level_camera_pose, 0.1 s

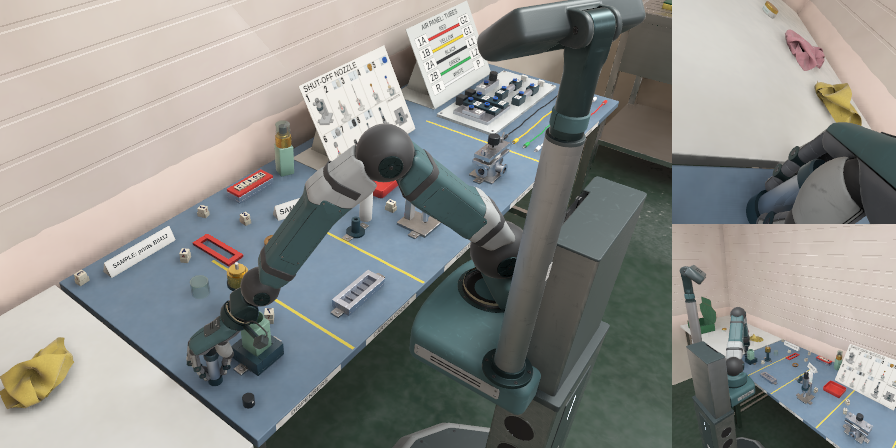R -252 1027 857, 0 100 0, -99 0 -15, 18, tips 15 27 125, 24 60 126, 6 61 125. Base. Camera 1058, 0 60 80, 100 0 0
R437757464500600500401500485018t500500500i500500500m500500500 B500500500

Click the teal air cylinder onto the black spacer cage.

R437757464500600500401500485003t501504499i499497499m500496500
